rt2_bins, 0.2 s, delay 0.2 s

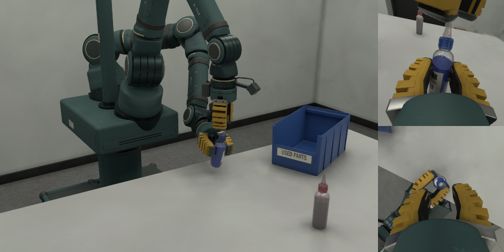R 115 -528 164, 0 0 -100, -77 -63 0, 40. L 115 -513 77, -24 -96 -15, -97 23 7, 29. Camera -581 -1469 584, 50 80 -35, 85 -53 -1

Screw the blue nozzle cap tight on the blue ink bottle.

0 129 129 139 128 128 191 144 129 125 136 108 129 128 240
